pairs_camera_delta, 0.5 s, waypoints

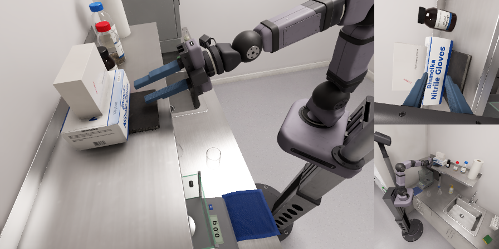R -109 -85 470, -92 37 11, 32 58 75, 42. Camera 1763, -7 -65 -76

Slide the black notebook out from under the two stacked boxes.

position x=-9 y=+7 z=-2 rotation rx=-0.1 ry=-1.3 rz=+0.3
